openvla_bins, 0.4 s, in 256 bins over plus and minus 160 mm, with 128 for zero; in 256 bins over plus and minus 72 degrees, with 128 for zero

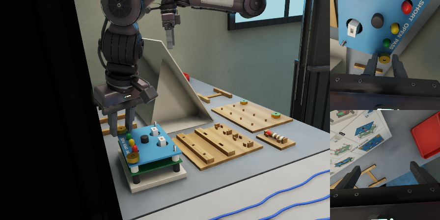R 26 -275 1022, 9 93 36, 10 -37 92, 110. L -106 43 592, -12 80 59, -78 29 -56, 31. Base. Camera 322, -9 -93 -36

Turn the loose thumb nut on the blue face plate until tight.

128 128 128 128 128 128 255 129 127 130 120 49 98 72 128 128 128
